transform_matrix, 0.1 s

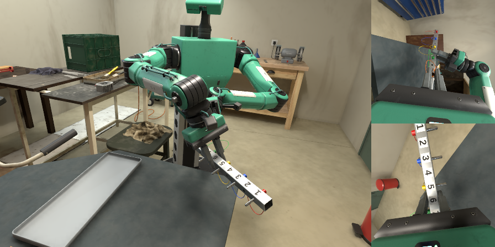R 838 -280 153, 20 37 -91, 16 -93 -34, 25. L 692 -223 180, 89 -42 -21, 6 -33 94, 9. Camera 1322 -560 501, -86 32 -40, 33 94 5
right matrix: 0.967 0.161 0.197 0.838 0.079 -0.925 0.371 -0.280 0.242 -0.343 -0.908 0.153; gripper: 0.025
left matrix: 0.460 0.065 0.886 0.692 0.846 -0.334 -0.415 -0.223 0.269 0.940 -0.209 0.180; gripper: 0.009

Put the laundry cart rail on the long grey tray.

right matrix: 0.966 0.162 0.200 0.838 0.078 -0.925 0.372 -0.280 0.245 -0.344 -0.906 0.154; gripper: 0.000
left matrix: 0.461 0.062 0.885 0.692 0.846 -0.334 -0.417 -0.227 0.270 0.941 -0.206 0.177; gripper: 0.000
